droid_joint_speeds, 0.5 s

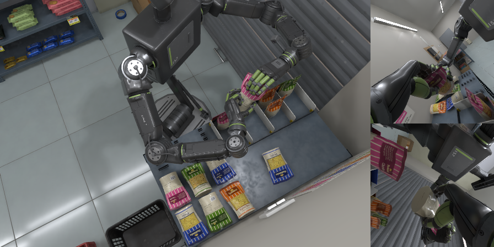R joints 58 33 -46 87 140 -87 -152, 428 -21 267, 11 98 -18, -99 11 0, 62, tips 15 8 125, 24 86 125, 7 85 126, -10 40 65, -21 39 58. L joints 71 38 -57 91 140 -66 -69, 437 18 300, -9 -66 -75, 29 70 -65, 28, tips 17 -31 125, 23 -75 127, 3 -74 128, -13 -86 121, -28 -88 109. Torso joints 461. Base. Camera 565 -520 1170, -27 28 -92, 79 61 -4

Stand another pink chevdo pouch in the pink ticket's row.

[0.00, 0.00, 0.00, 0.00, 0.00, 0.00, 0.00, 0.37, 0.000, 0.000, 0.000, 0.000, 0.000, 0.000, 0.000, 0.000, 0.000, 0.000, 0.000, 0.000, 0.000, 0.000, 0.000, 0.00, 0.00, 0.00, 0.00, 0.00, 0.00, 0.00, 0.97, 0.002, -0.005, -0.001, -0.003, 0.023, -0.001, 0.002, 0.032, -0.006, 0.000, 0.000, 0.000, 0.000, 0.000, 0.000, 0.000, 0.000, 0.000, 0.000]
